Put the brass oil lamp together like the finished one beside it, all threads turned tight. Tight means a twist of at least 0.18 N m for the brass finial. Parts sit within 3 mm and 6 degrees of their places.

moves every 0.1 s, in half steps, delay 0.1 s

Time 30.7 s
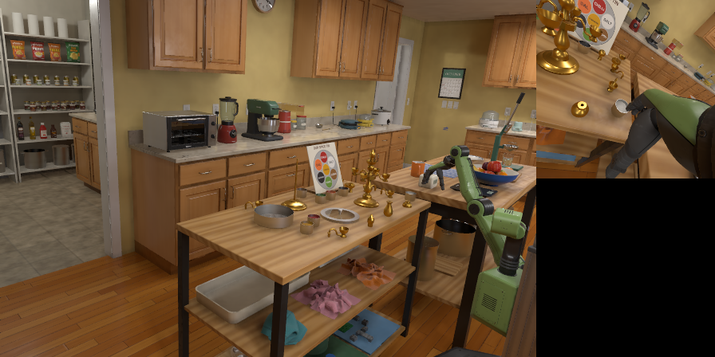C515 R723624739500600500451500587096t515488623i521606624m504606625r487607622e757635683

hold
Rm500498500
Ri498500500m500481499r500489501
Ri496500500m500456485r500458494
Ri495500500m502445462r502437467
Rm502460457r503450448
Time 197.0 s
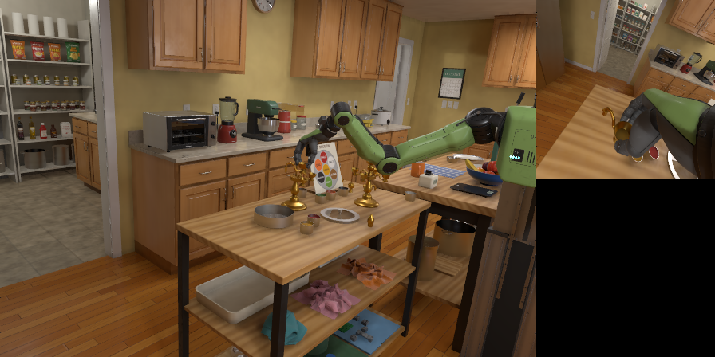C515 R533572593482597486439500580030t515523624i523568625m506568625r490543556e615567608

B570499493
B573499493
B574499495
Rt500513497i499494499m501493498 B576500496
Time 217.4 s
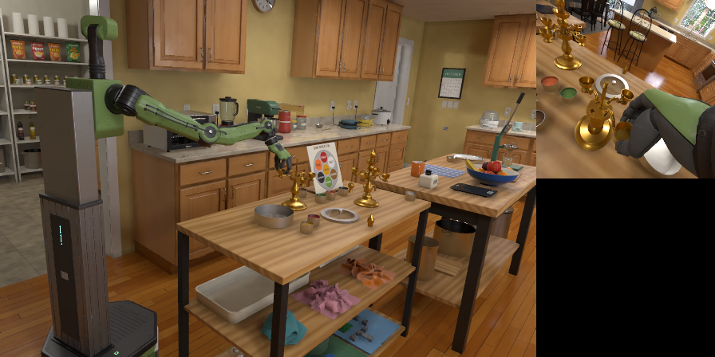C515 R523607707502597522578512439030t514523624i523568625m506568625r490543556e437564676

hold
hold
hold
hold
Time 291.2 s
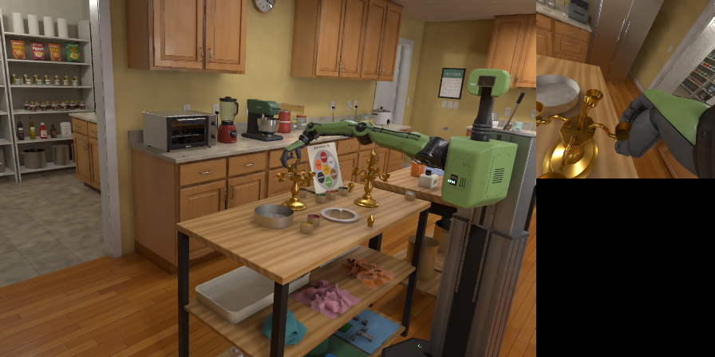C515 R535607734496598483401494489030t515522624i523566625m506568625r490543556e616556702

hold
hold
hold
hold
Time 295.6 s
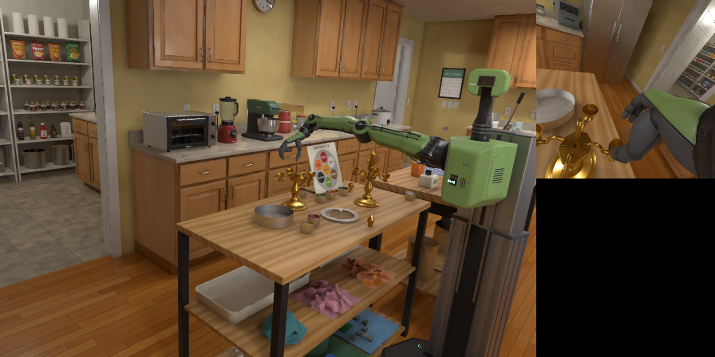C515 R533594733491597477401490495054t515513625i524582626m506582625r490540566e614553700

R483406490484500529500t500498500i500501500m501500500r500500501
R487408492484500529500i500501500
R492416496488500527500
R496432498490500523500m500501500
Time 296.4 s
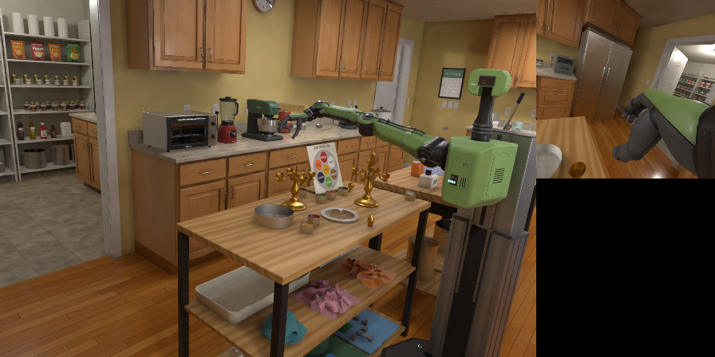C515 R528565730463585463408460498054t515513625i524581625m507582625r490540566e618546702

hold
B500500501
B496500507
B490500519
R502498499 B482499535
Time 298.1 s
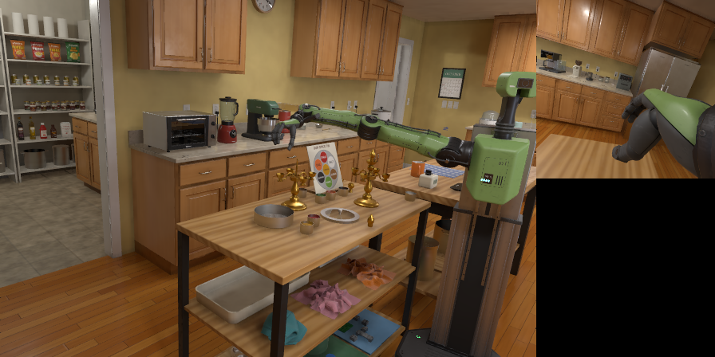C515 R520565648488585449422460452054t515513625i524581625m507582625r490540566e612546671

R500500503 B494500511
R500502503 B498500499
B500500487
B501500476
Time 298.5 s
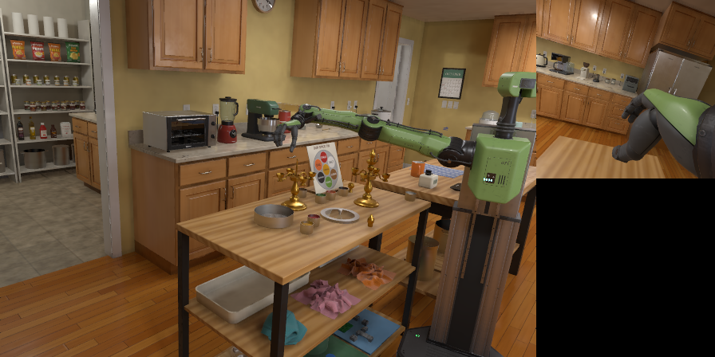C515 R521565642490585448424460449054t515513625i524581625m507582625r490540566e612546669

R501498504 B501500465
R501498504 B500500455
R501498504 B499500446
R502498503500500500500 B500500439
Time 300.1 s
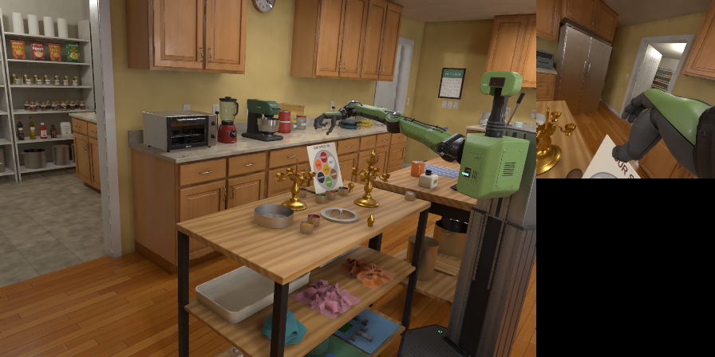C515 R582566789457585469410460514054t515513625i524581625m507582625r490540566e667546745

B500499449
R498498497 B499499459
B499499469
R498500497 B500499480
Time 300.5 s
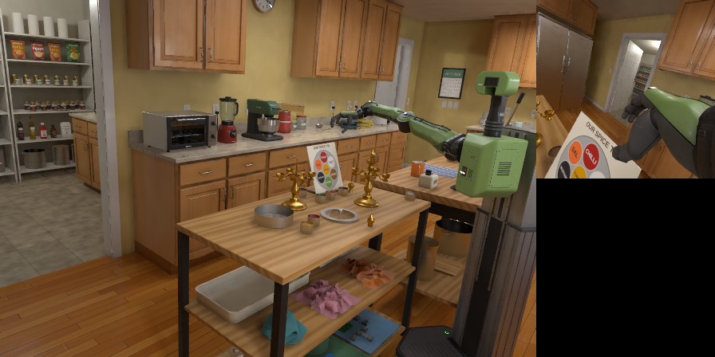C515 R607565810453585476413460528054t515513625i524581625m507582625r490540566e684546755

R498500497 B500499490
R495500496
hold
hold
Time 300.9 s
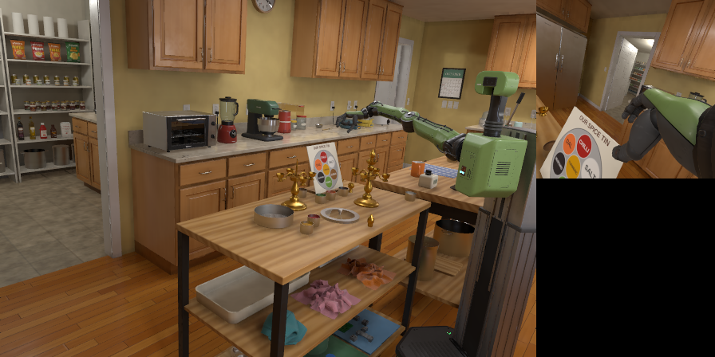C515 R613565815452585477414460531054t515513625i524581625m507582625r490540566e689546757

hold
R531520504509490496500
R560542507518478491500
R576566501519470488500
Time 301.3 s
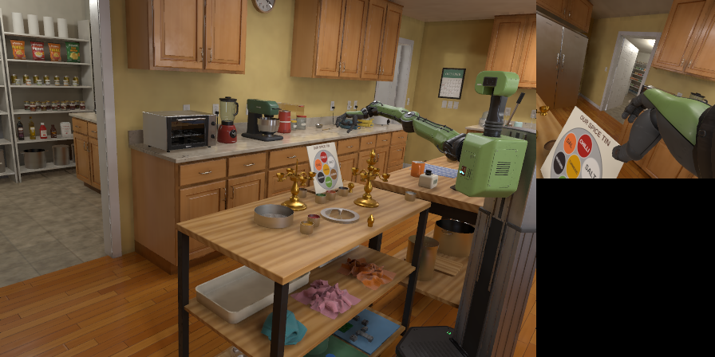C515 R615566815454586478413460528054t515513625i524581625m507582625r490540566e689547757

R572580489513466488500
R559592475506466488500
R545598466502466486500
R527604462502468486500
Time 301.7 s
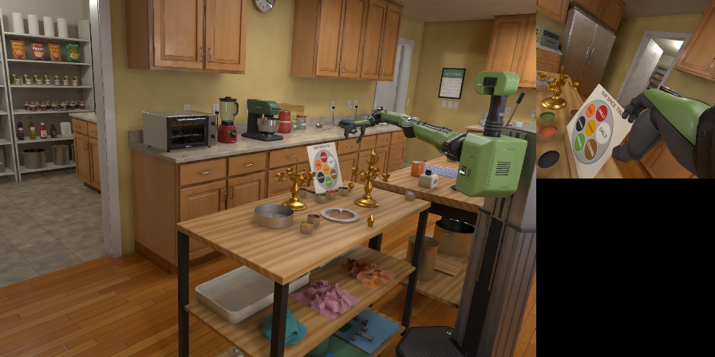C515 R630582814465591478406465503054t515513625i524581625m507582625r490540566e692554759

R513606460504470485500
R500608463508474484500
R489608466514478482500
R482608469520480480500
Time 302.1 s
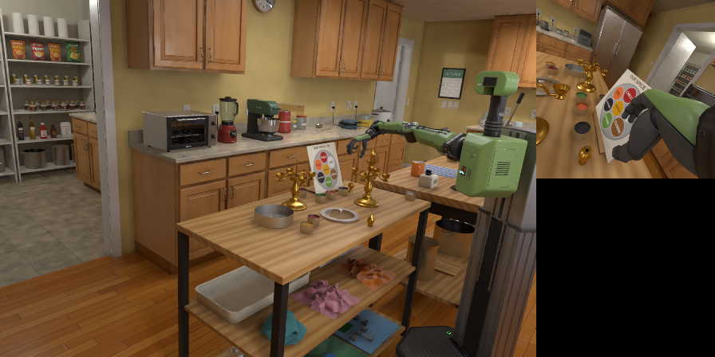C515 R634605806480595475405476482054t515513625i524581625m507582625r490540566e694560760

R481608472523484478500
R485598476524486479500
R490582483522488483500
R493548490514492489500
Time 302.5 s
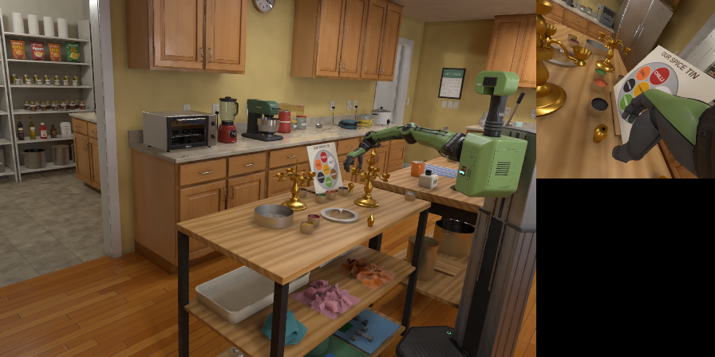C515 R631627801497599488406493468054t515513625i524581625m507582625r490540566e692561760

R498516497
hold
hold
hold
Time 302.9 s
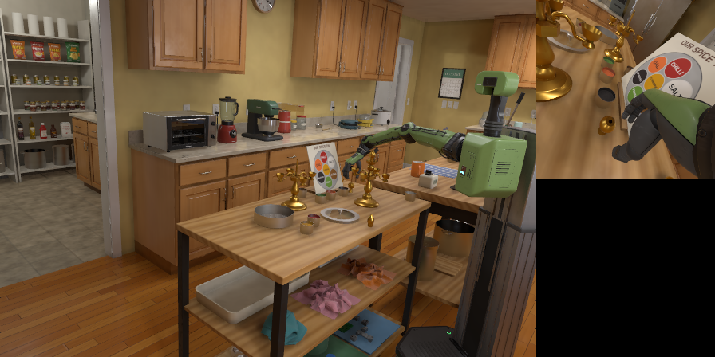C515 R631633800502600495407500464054t515513625i524581625m507582625r490540566e690560759

hold
hold
R498498501
hold
hold
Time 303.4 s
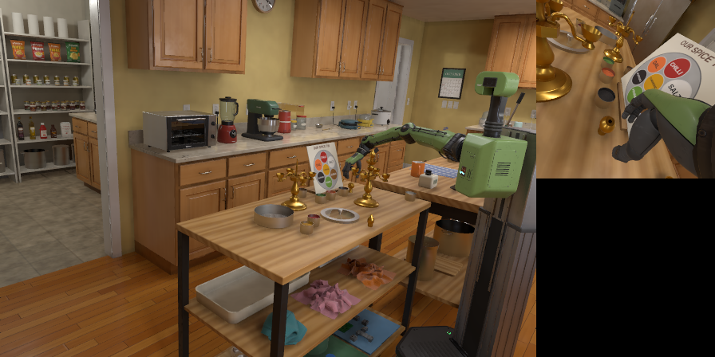C515 R631633800502600495407500464054t515513625i524581625m507582625r490540566e690561759

hold
R500500500
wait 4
R500502500
hold
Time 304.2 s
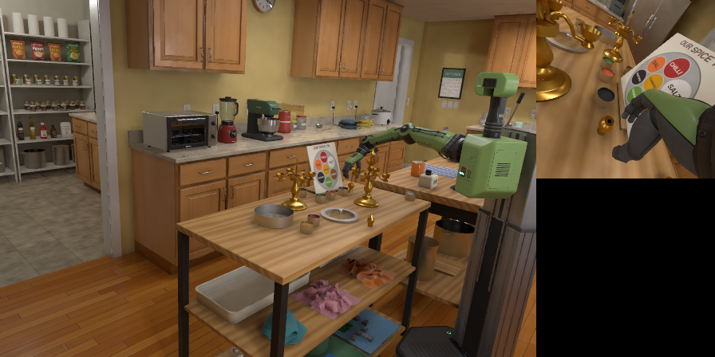C515 R630633800502600495407500465054t515513625i524581625m507582625r490540566e690561759

R500500500500500500500
hold
hold
R494508479500488500500
R489518458500478500500
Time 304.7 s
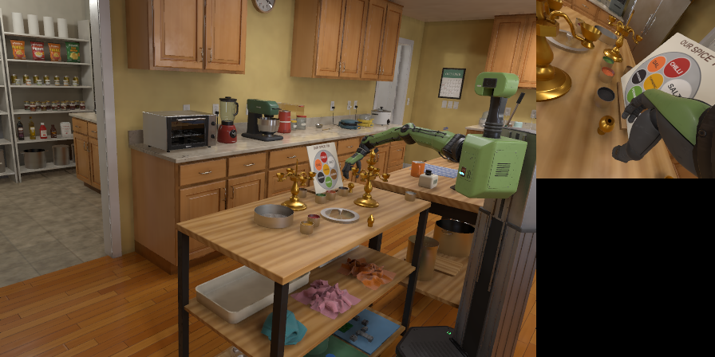C515 R630633800502600495407500464054t515513625i524581625m507582625r490540566e690561759

R488526454500480500500
R490528463500488500500
R494530479500500500500
R498528491501508502500
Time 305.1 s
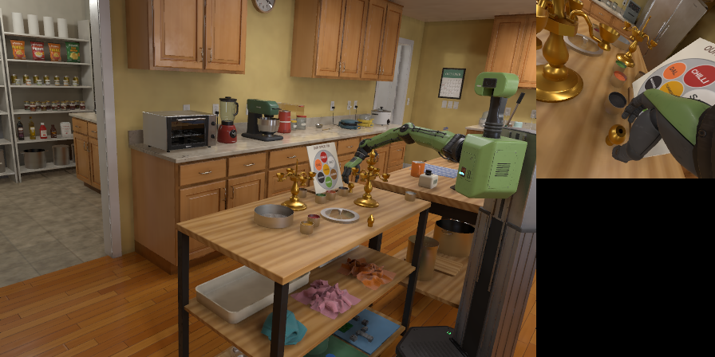C515 R628639792503600495412500453054t515513625i524581625m507582625r490540566e689561759

R500526497498512501500
R499520498500512500500
R500512500500508500500
hold
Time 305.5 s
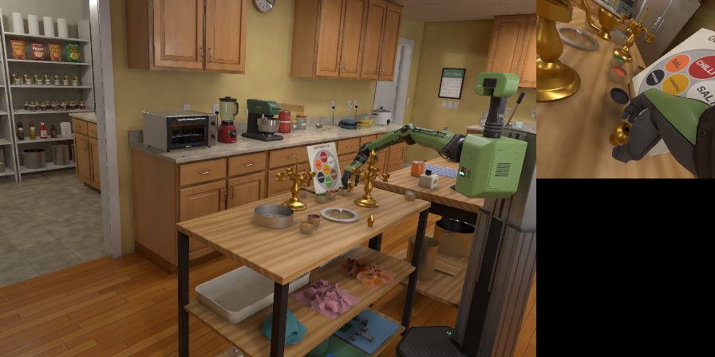C515 R628644791502600495408500460054t515513625i524581625m507582625r490540566e691562759

hold
Rt500504500i500496500m500496500
Rt500505500i500495500m500495500
Ri500495500m500495500
Rt500504500i500495500m500495500
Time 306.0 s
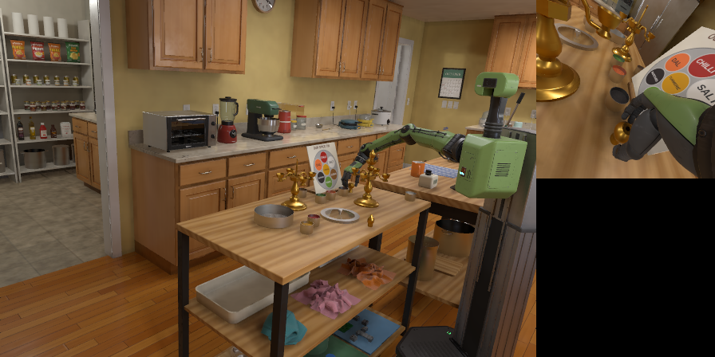C515 R628644791502600495408500461048t515516625i524578625m507579625r490540566e691562759

Rt500504500i500495500m500495500
Rt500504500i500495500m500495500
Rt500505500i500495500m500495500
Rt500505500i500495500m500495500
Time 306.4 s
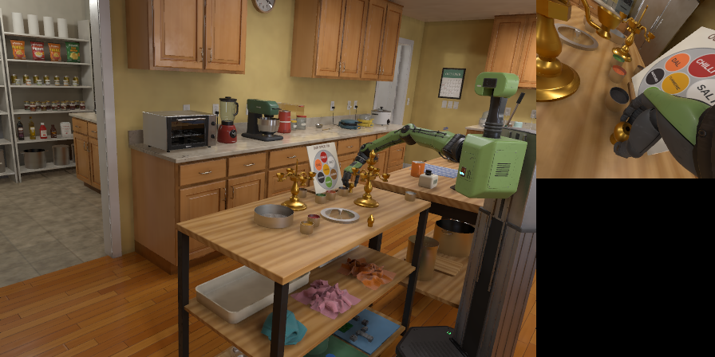C515 R628644791502600495408500461037t515520625i524572625m507572625r490540566e691562759

Rt500500499i500495500m500495500
Rt500502500i500499500m500499500
Rt500509498i499497499m500498499r500500499
Rt501516497i499496498m499497498r500500497
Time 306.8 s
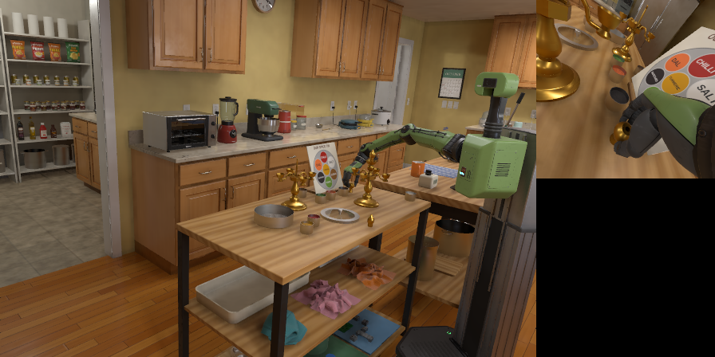C515 R628644791502600495408500461033t515520625i524568626m507568626r490540566e691562759

Rt501517496i499494498m499494498
Rt501515497i499493499r500500497
Ri499491498m500493498r500500497
Rr500500497
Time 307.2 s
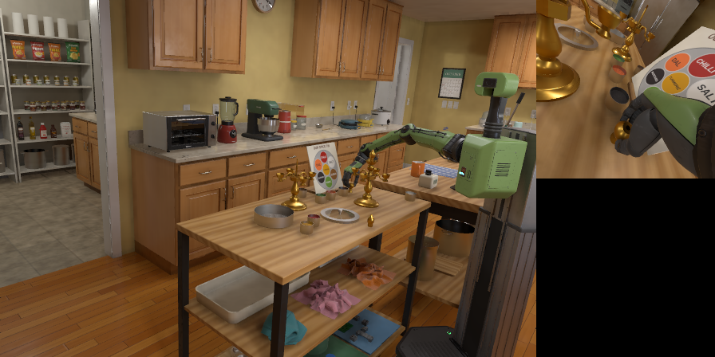C515 R628644791502600495408500461030t515524624i523569625m506569625r490540563e691562759

Rr500500497
R500496500500498500500
R500484500500492500500i499492498r500501497
R499466498500484500500
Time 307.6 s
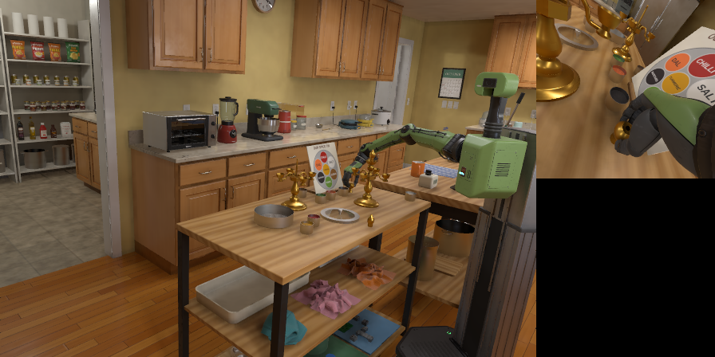C515 R628644791502600495408500460030t515524624i524568625m506568625r490540560e691562759

R496446498500476500500
R489428496500474500500r500501498
R472416489500480500500
R455410484500488500500
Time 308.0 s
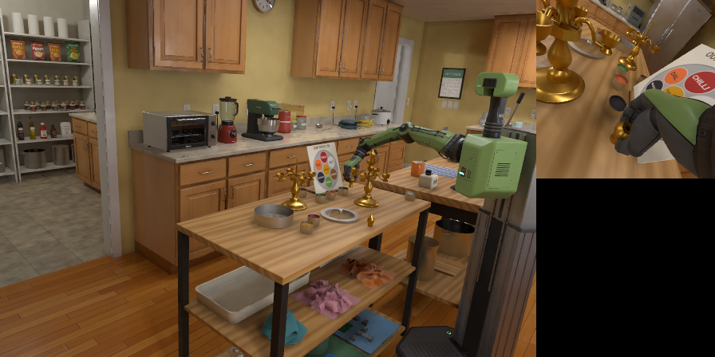C515 R627634791502600495415500447030t515524624i524568625m506568625r490542557e687559758

R443408478500496500500
R441408475
R442408473498504501500
R446408471
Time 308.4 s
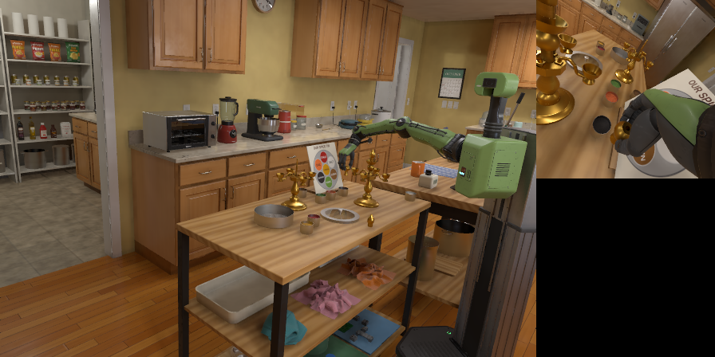C515 R617616787503600495418500443030t515524624i524568625m506568625r490542556e680552754

R450408467
R451406464500502500500
R454406462500504500500
R458406461500504500500
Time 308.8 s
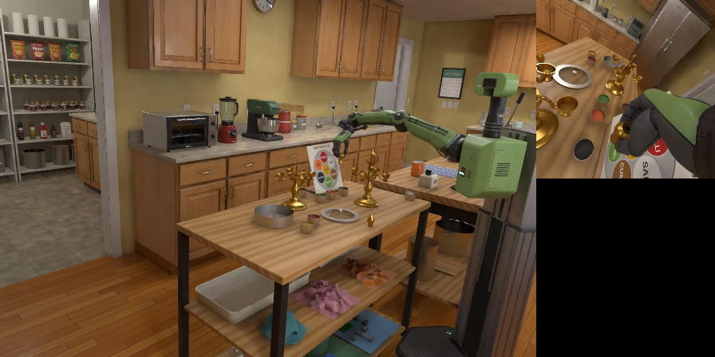C515 R606597781502600495417499445030t515524624i524568625m506568625r490542556e674544749

R463406458500504500500
R465404456500504500500
R468404454501504502500
R471406452501504502500
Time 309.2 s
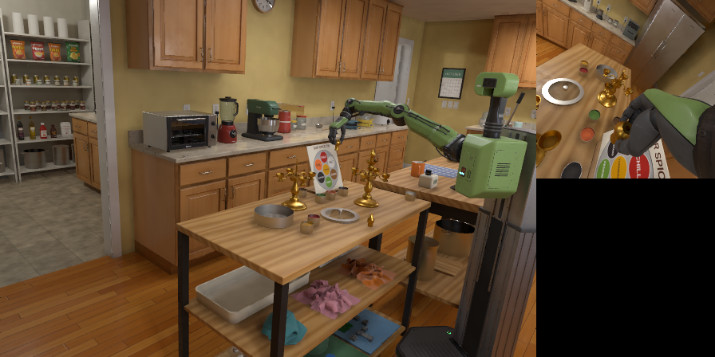C515 R598577772502600495415499447030t515524624i524568625m506568625r490542556e669535743

R478414454
R486430461500502500500
R492458476498502501500
hold
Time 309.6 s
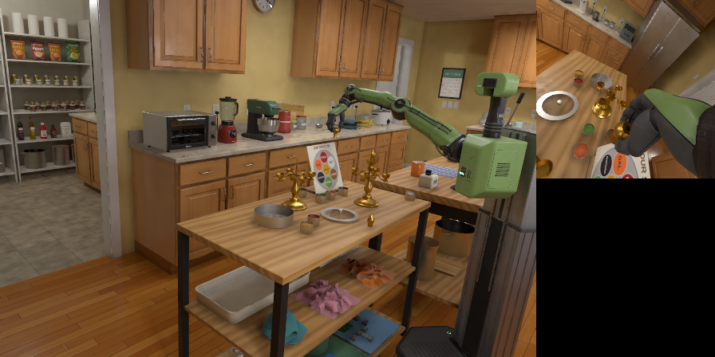C515 R593560763501600496414499449030t515524624i524568625m506568625r490542556e666528737

hold
hold
hold
hold
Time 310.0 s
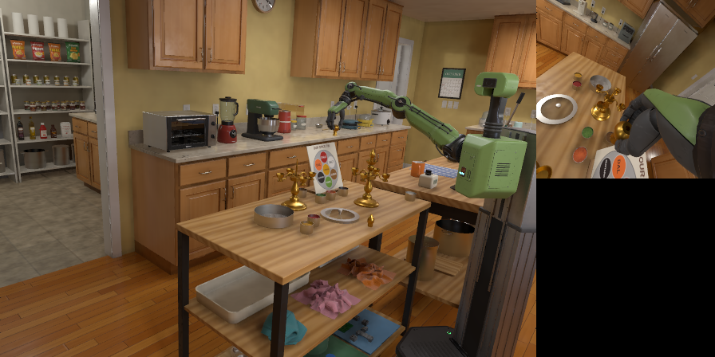C515 R592559762501600495413498450030t515524624i524568625m506568625r490542556e666527736

B500500505
B500500515
B501500528
R496498495 B501500540
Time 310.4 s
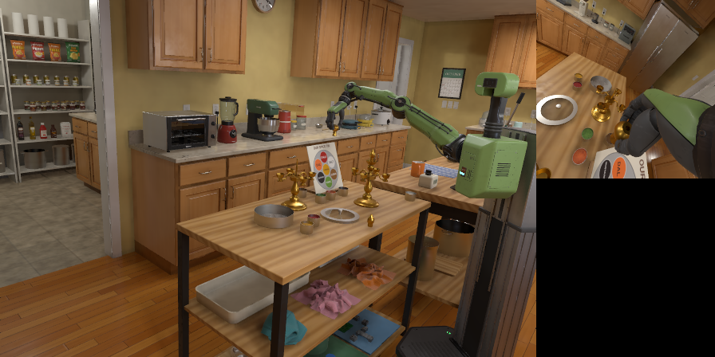C515 R591558760501600495414498449030t515524624i524568625m506568625r490542556e665527735

B500500552
R498498494 B500500561
B501500566
R500498497 B501500572
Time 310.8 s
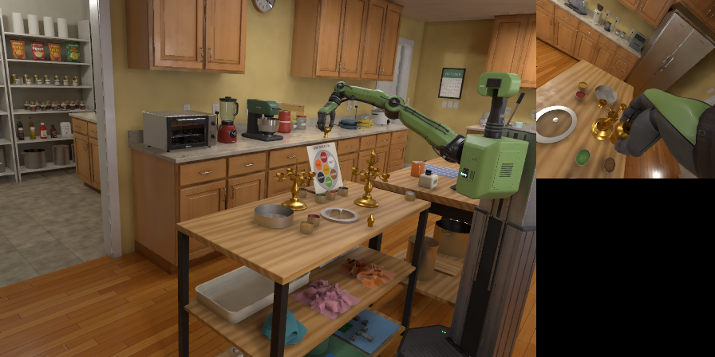C515 R575559738502600495422498437030t515524624i524568625m506568625r490542556e652527724

B501500579
R499498496 B501500583
B501500584
B501500583
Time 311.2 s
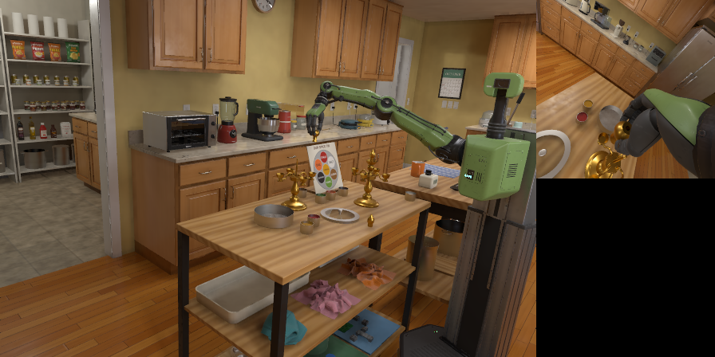C515 R557559701503600496438498422030t515524624i524568625m506568625r490542556e635526704

B501500581
B501500577
B501500573
B501500566
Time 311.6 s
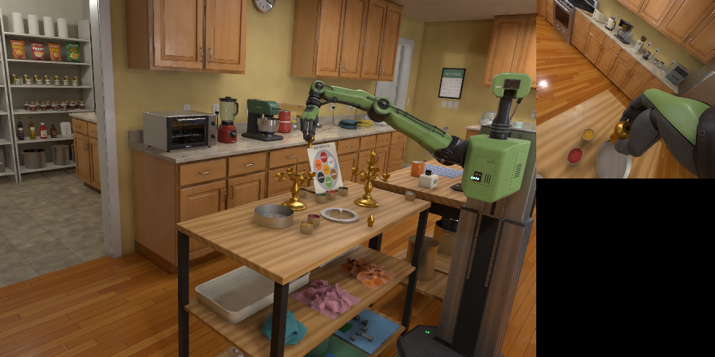C515 R547558657503600497458498409030t515524624i524568625m506568625r490542556e623526678

R501498502 B501500557
B501499548
R501498504 B501499537
B501499526
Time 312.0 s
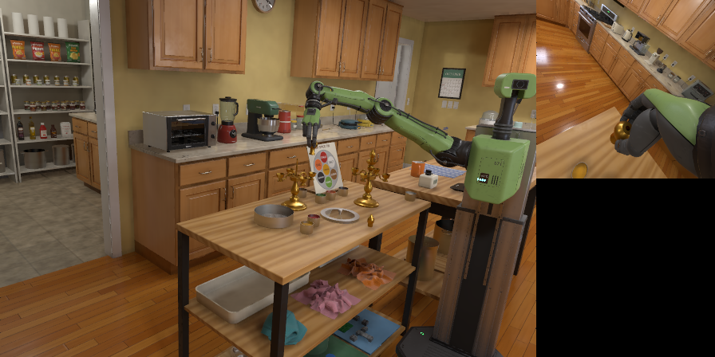C515 R547558624504600497473499404030t515524624i524568625m506568625r490542556e618526658

B501499514
R501498504
hold
hold
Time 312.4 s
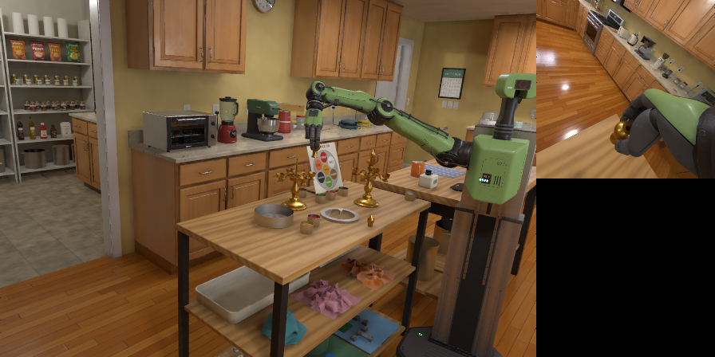C515 R548558615504600498478498402030t515524624i524568625m506568625r490542556e617527652

hold
hold
B500500500
B503500500
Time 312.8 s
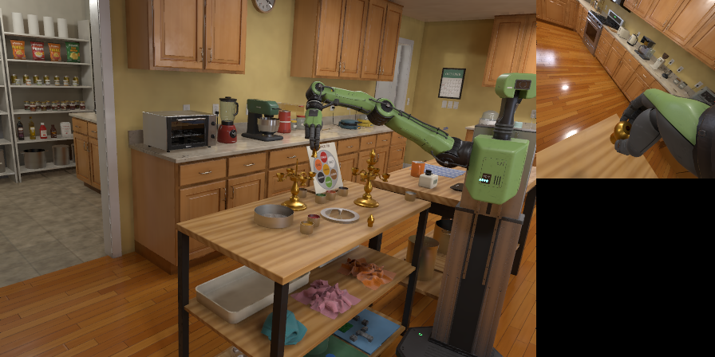C515 R547558615504600497478498402030t515524624i524568625m506568625r490542556e616527652

B507500499
B513500500
B519500502
B525500503
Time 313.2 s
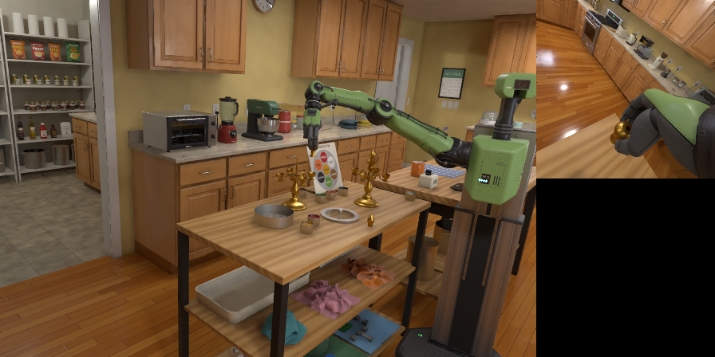C515 R545558615504600497477498403030t515524624i524568625m506568625r490542556e615527651

B530500504
B534501505
B540501505
B545501503
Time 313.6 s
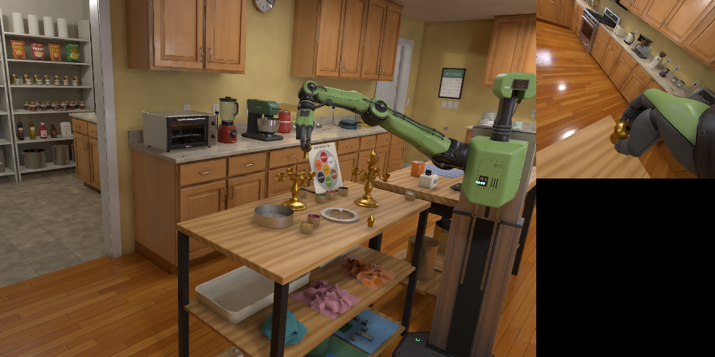C515 R537558606504600497476498403030t515524624i524568625m506568625r490542556e608527643

B549501501
B553501501
B557501499
B561501498
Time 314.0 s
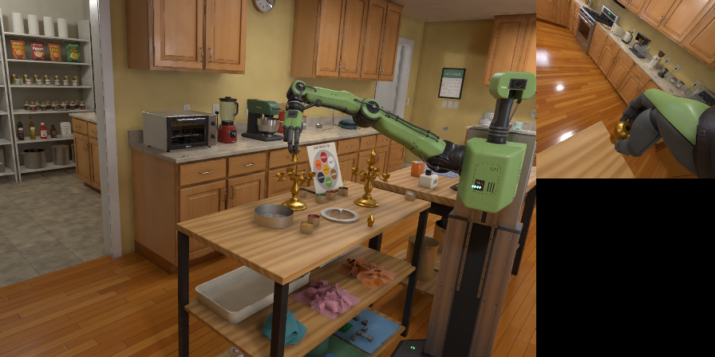C515 R525558591504600497476498403030t515524624i524568625m506568625r490542556e596527628

B565501496
B568501495
B571501494
B573501493
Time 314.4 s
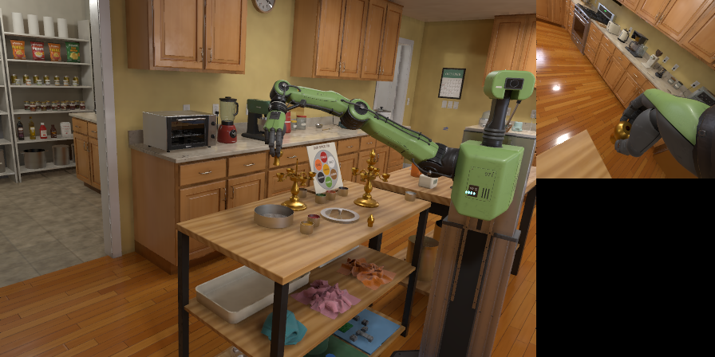C515 R508558571504600497475498403030t515524624i524568625m506568625r490542556e580527608

B575501492
Rt500514497r500501500 B576500491
B577500491
B578500492
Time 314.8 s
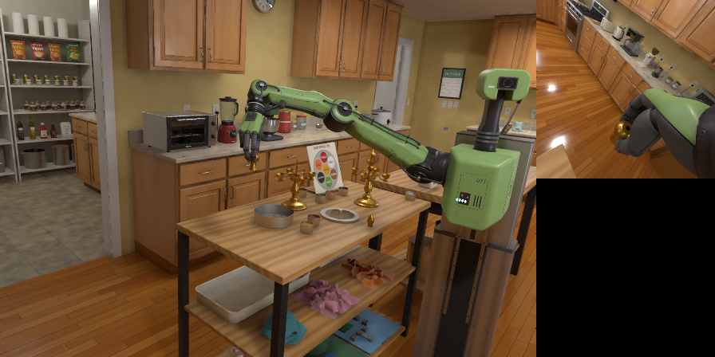C515 R489558550504600497473498404030t515524624i524568625m506568625r490543556e562527586

B579500493
B580500492
B579500492
B577500493
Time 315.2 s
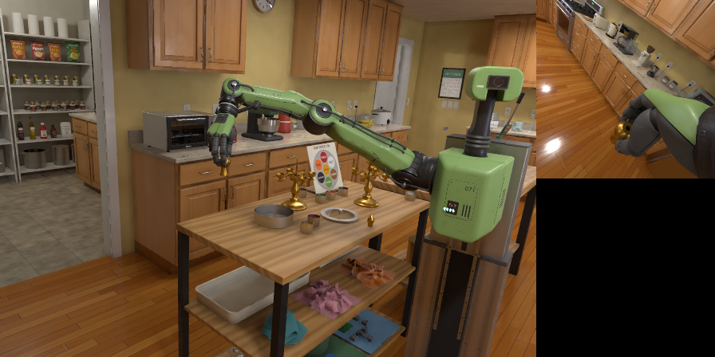C515 R468558528504600497471498404030t514524624i523568625m506568625r490543556e542527563

B576500493
B574500493
B572500493
B570500493
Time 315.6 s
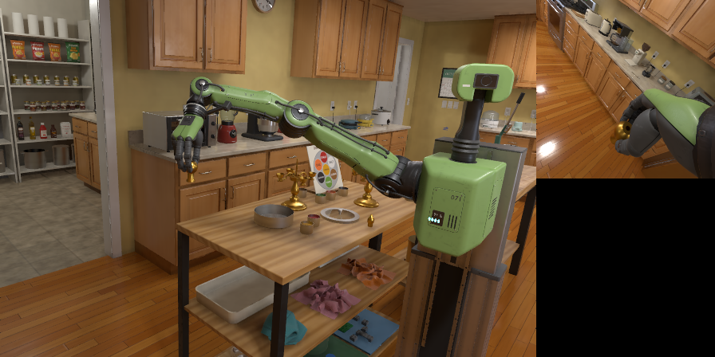C515 R447558508504600497470498405030t514524624i523568625m506568625r490543556e522527541

B567500494
B564500494
B561500494
B557500495
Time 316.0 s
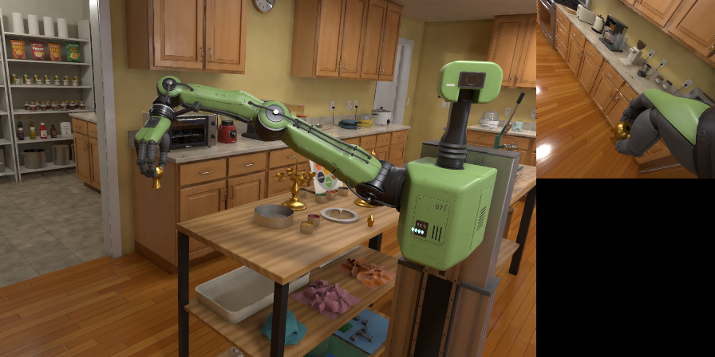C515 R429559491504600497468498405030t514524624i523568625m506568625r490543556e504527522

B553500495
B548500495
B544500496
B539500497
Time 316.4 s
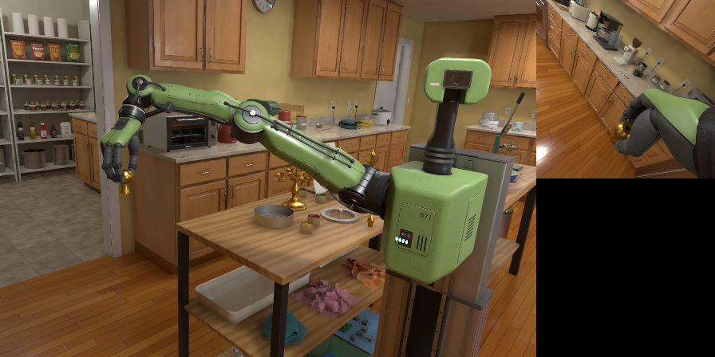C515 R414559477504600497467498406030t514524624i523568625m506568625r490543556e489527507

B534500497
B529500497
B523500498
B518500498
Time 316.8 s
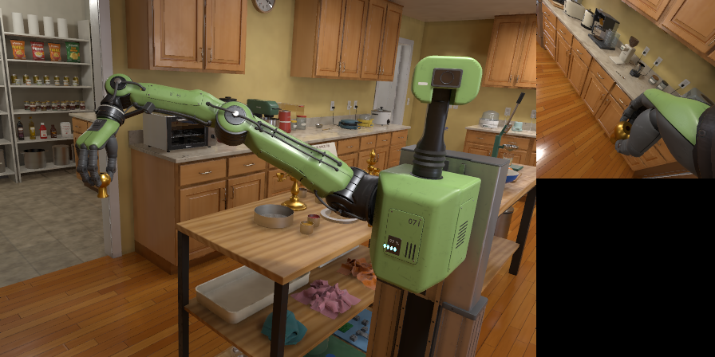C515 R405559469504600497466498406030t514524624i523568625m506568625r490543556e479527498

B512500499
Rt502514497 B507500500
hold
hold
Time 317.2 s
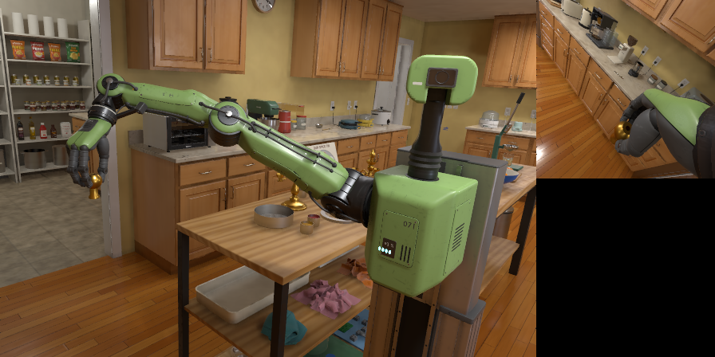C515 R402559467504600497466498406030t515524624i524568625m506568625r490543556e476527494

hold
hold
hold
hold
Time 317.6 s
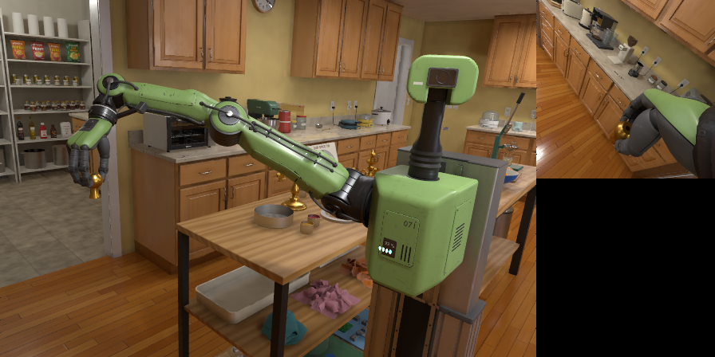C515 R402558467504600497466498406030t515524624i524568625m506568625r490543556e476527494

hold
hold
B501500498
B505500493
B510500486
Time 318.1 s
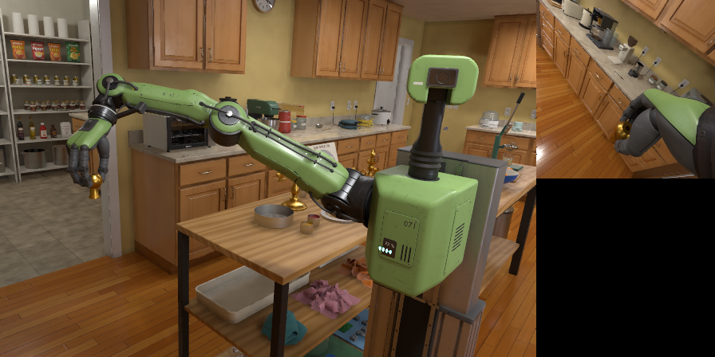C515 R402558466504600497466498406030t515524624i524568625m506568625r490543556e476527494

B516500478
R497500500 B522499470
B527499462
B532499456
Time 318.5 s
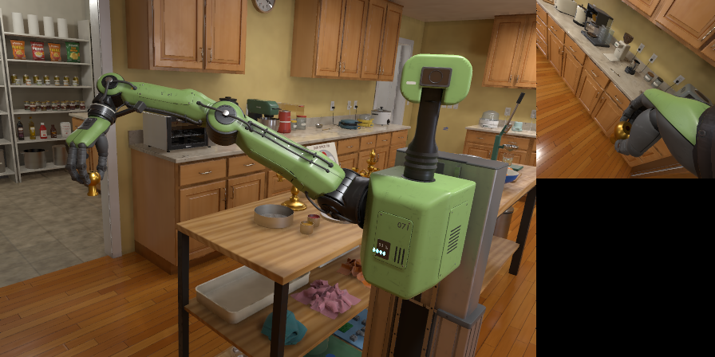C515 R399558472503600497461498408030t515524624i524568625m506568625r490543556e473527496

R501500502 B537498451
B542498443
R498500501 B546497438
B550497434
